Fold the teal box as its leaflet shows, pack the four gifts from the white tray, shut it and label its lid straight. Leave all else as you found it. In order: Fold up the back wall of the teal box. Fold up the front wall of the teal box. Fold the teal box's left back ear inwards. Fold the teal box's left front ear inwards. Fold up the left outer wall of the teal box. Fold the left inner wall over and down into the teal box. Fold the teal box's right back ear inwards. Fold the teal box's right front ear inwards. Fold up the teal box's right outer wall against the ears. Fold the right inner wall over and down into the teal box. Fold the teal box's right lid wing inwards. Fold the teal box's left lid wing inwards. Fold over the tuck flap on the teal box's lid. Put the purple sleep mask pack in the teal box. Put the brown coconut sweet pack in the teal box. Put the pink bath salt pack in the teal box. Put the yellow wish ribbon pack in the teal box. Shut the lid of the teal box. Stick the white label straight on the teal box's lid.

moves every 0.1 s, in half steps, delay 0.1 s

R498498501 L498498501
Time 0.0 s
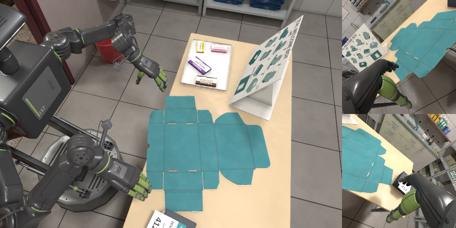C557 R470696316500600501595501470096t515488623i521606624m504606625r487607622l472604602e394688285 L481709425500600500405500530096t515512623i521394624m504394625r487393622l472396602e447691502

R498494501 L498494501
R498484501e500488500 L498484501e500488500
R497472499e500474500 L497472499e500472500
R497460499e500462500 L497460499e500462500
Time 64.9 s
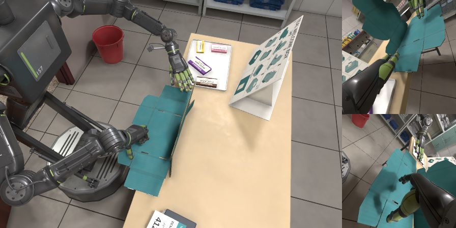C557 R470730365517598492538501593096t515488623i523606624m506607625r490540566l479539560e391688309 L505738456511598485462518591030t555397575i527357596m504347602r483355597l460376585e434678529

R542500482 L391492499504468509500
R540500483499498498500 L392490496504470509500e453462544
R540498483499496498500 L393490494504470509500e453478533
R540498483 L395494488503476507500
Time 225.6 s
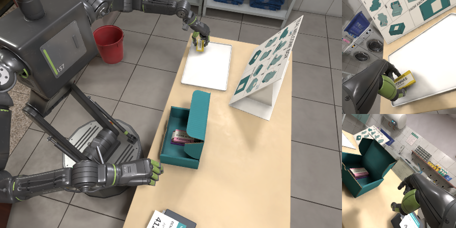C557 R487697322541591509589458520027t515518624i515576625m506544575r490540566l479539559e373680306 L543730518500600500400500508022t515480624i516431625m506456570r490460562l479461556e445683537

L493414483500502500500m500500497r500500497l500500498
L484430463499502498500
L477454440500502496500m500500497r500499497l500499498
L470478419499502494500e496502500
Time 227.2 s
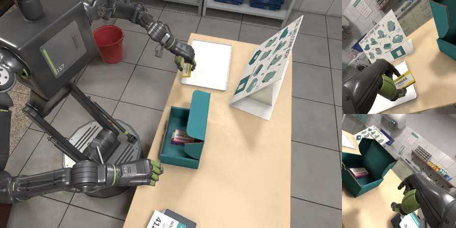C557 R487697322541591509589458520027t515518624i515576625m506544575r490540566l479539559e373680306 L520713447516599498402517513022t515480624i515431625m506455563r490458556l478458551e462694520

L465494404498502494500
L465494404498504494500
L468496405498504494500
L472496403498502496500
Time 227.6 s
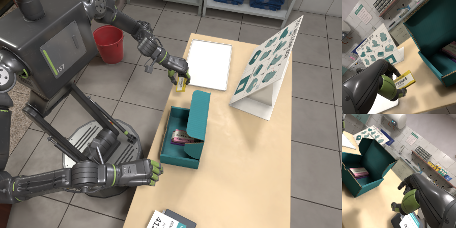C557 R487697322541591509589458520027t515518624i515576625m506544575r490540566l479539559e372680306 L513712425521598496403521515022t515480624i515431625m506455563r490458556l478458551e467705499

L475496402e520522394
L480498402500502500500e517512397
L485500404501502502500e513508399
L493502403499502503500e510502402
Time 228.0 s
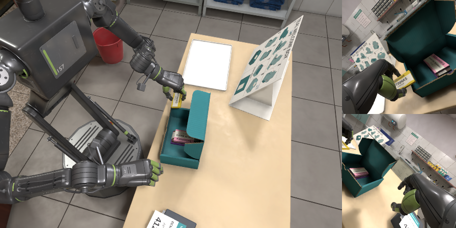C557 R487698322541591509589458520027t515518624i515576625m506544575r490540566l479539559e372680306 L509711403521598496404521516022t515480624i515431625m506455563r490458556l478458551e471709476

L507502405501502506500e511492408
L526504408502504510500
L537512414502502514500
L541524424501502517500
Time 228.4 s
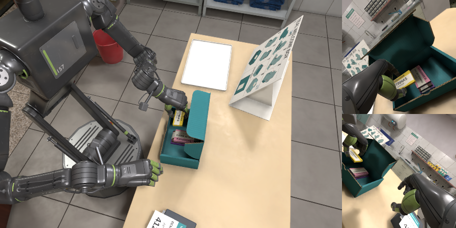C557 R487697322541591509589458519027t515518624i515576625m506544575r490540566l479539559e372680306 L513713382514599498403514518022t515480624i515431625m506455563r490458556l478458551e473705456

L535542444501502517500
L520564470502500519500
L507566491502500514500
L503548501501500506500
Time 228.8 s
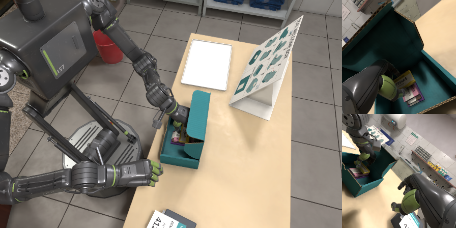C557 R487697322541591509589458519027t515518624i515576625m506544575r490540566l479539559e372680306 L517725374501600500402501519022t515480624i515431625m506455563r490458556l478458551e472704449

L500524504
hold
L500510504
hold
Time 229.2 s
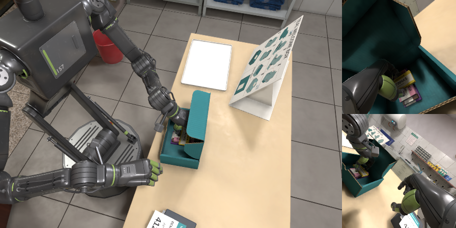C557 R486697322541591509589458520027t515518624i515576625m506544575r490540566l479539559e372680306 L517727373500600500402500519022t514480624i515431625m506455563r490458556l478458551e472704449

hold
R517482514499500503500t500498500i500501500 L500504504t501492499i501507499
R535468526498500505500 L500498504t501500500i500500501
R542460532499498507500i500501500 L500492504t500502500i500498500
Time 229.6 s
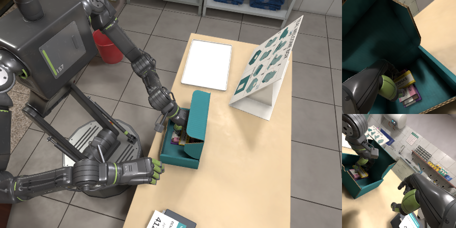C557 R490694324539591509589460520028t515517624i515576625m506544575r490540566l479539559e378680306 L517727373500600500402500519023t515481624i515430626m506455563r490458556l478458551e472704449

R539460531499498507500 L501486506t500504500i500496500
R537460530498500505500 L500482504t500507500i500491499m500501503r500501502l500501501
R535462531498500505500 L497474503499500498500m500501507r500503503l501503503
R537460530498500505500 L491452510498500490500t500502500m500502507r500501506l500501504e513492505
